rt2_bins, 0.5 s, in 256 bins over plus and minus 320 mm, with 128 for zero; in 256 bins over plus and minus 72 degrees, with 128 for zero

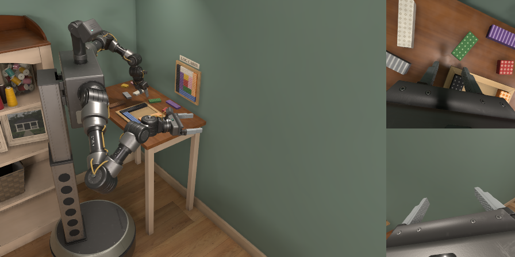R 468 -483 424, 100 -4 -7, -5 -100 -3, 110. L 493 488 79, 31 16 -94, 46 -89 0, 56. Base. Camera -68 -1647 1224, 35 76 -54, 93 -37 7

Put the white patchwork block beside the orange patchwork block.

0 128 128 128 128 128 128 0 132 180 127 129 127 135 126 128 128 128
